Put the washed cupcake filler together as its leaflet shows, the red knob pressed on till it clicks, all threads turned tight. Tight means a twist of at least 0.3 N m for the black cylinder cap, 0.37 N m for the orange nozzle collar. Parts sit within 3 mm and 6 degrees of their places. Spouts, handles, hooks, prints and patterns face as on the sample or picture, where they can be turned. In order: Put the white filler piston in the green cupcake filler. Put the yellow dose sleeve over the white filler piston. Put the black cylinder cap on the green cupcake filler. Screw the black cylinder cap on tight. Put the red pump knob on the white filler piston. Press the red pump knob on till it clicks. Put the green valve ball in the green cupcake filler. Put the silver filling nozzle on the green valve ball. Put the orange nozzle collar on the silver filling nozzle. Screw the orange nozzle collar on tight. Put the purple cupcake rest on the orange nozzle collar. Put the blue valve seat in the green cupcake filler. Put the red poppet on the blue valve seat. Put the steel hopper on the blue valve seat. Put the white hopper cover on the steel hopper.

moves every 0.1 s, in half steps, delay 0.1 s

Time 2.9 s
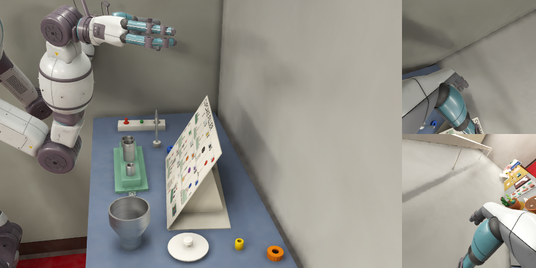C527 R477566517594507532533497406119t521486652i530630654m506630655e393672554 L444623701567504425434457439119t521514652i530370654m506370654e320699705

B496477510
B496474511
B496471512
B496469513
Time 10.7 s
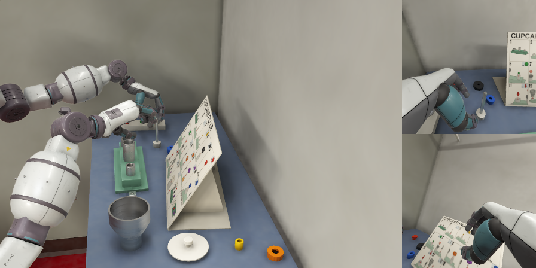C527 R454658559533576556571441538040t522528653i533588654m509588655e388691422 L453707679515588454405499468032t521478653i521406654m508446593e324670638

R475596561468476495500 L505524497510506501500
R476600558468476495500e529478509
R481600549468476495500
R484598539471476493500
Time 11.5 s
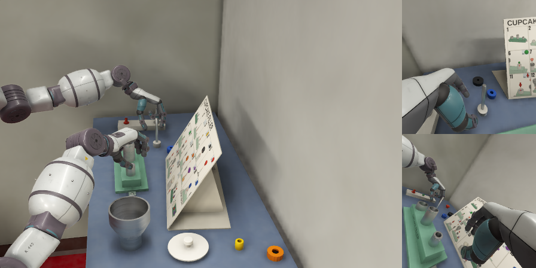C527 R448689572528589536554454571040t522528653i533588654m509588655e396685425 L453709679514589457405500470032t521478653i521406654m508446593e324670637

R500500500
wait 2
R500500500
L501502498
L505516491
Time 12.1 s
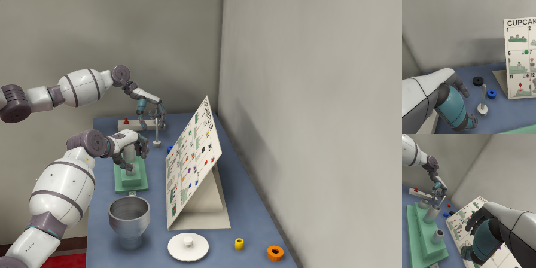C527 R448689572527589536554455571040t522528653i533588654m509588655e396685425 L453709679514589457405500470032t521478653i521406654m508446593e324670637

L512534483
L516548474499500502500
L517548472
L514542475
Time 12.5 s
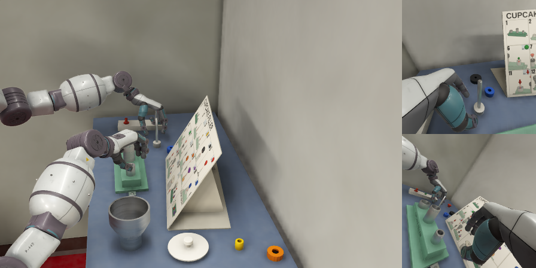C527 R448689571527589536554455571040t522528653i533588654m509588655e396685425 L456718674513589457405499470032t521478653i521406654m508446593e326673634

L511536476
L509530478
L506526481
L503516489
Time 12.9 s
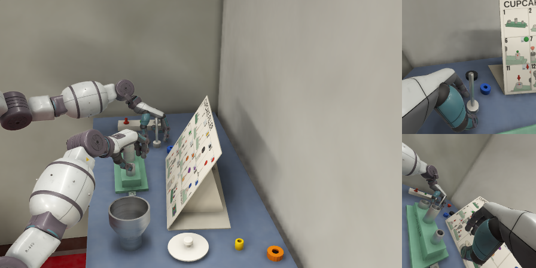C527 R448689571527589536554455571040t522528653i533588654m509588655e396685425 L457724669513589457405500470032t521478653i521406654m508446593e327675631

hold
hold
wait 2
Lt500496500i500503500
Lt500495500i501504500
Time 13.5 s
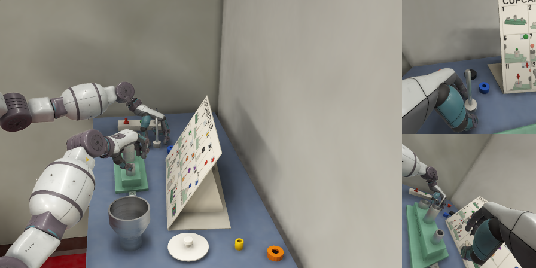C527 R448689572527589536554455571040t522528653i533588654m509588655e396685425 L458724669513589457405500470031t522478653i521406654m508446593e327676631

Lt500495500i501504500
Lt500496500i501504500
Lt500497500i500504500
Lt500497500i500504500
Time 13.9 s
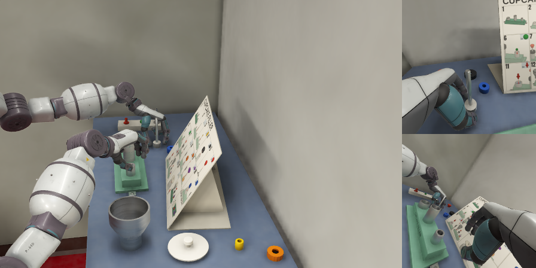C527 R448689571527589536554455571040t522528653i533588654m509588655e396685425 L458724669513589457405500470023t522472653i523412654m508446593e327676631

Lt500497500i500504500
Lt500496500i500504500
Li500504500
Lt499496500i500504500
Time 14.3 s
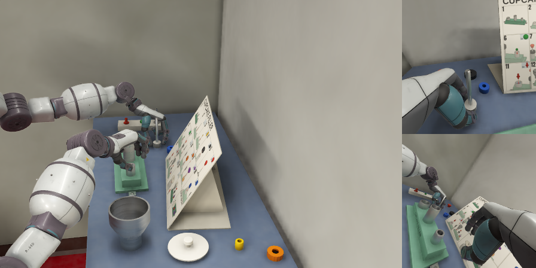C527 R448689571527589536554455571040t522528653i533588654m509588655e396685425 L458724669513589457405500470017t522469653i523416655m508446593e327676631

Lt499496500i500504500
Lt500499500i500501500
Lt501495499i501505499m500500498
Lt501491498i501510498m501500496
L501490498500502500500t501489497i501511497
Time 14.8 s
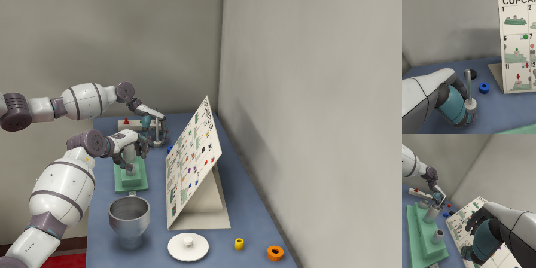C527 R448689571527589536554455571040t522528653i533588654m509588655e396685425 L458724669513589457405500470016t521467653i523417655m508446591e327676631

L499466498500504500500t501488497i501512497m500500496
L498436493500508500500m500500496
L494412486500516500500m500500496
L486406469500520500500m500500496
